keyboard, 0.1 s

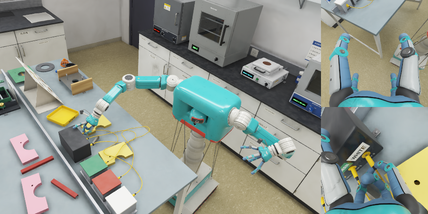R -401 1167 1173, -50 74 -44, 55 67 50, 67, tips 0 -98 105, 8 0 124, 0 -17 79, -8 0 123. L 567 1026 893, -78 62 3, -29 -40 87, 126, tips 0 73 123, 73 0 123, 0 -73 123, -73 0 123. Base. Camera 1214, 5 61 79, 100 -8 0

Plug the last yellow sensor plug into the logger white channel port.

R> f1 index -2 0 -1 ring 2 0 -1
